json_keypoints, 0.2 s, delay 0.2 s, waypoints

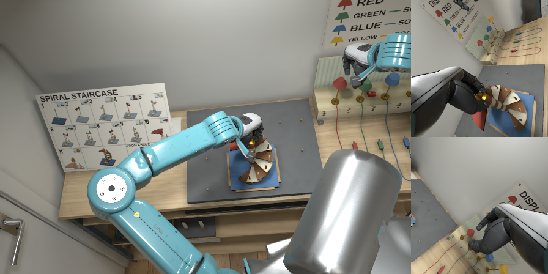R 500 -213 1142, 0 0 -100, 100 0 0, 16, tips 15 25 124, 15 69 125, 7 44 74. L 479 69 1008, -1 1 -100, -65 76 1, 15, tips 15 -31 124, 25 -61 126, 6 -61 125. Base. Camera -28 191 1953, 51 0 -86, -24 -96 -14
{"right": {"points": [500.0, -212.9, 1261.9, 482.0, -212.5, 1141.9, 518.2, -212.7, 1141.9], "thumb": [15.3, 25.2, 123.9], "index": [15.1, 69.2, 125.2], "middle": [6.6, 43.6, 74.4]}, "left": {"points": [479.7, 67.9, 1127.8, 467.4, 82.5, 1008.0, 490.2, 56.2, 1007.5], "thumb": [15.1, -31.0, 124.5], "index": [24.6, -60.9, 126.0], "middle": [6.0, -60.7, 125.3]}, "base": [0.0, 0.0, 0.000]}

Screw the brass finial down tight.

{"right": {"points": [500.0, -212.1, 1261.5, 482.1, -211.7, 1141.5, 518.2, -211.9, 1141.5], "thumb": [15.5, 25.5, 123.9], "index": [15.0, 67.6, 125.1], "middle": [6.6, 43.3, 74.0]}, "left": {"points": [479.9, 68.3, 1126.7, 479.0, 79.7, 1006.8, 480.1, 58.5, 1006.6], "thumb": [16.0, -41.1, 122.0], "index": [22.5, -52.9, 123.4], "middle": [5.7, -56.9, 124.2]}, "base": [-0.3, -0.1, 0.000]}
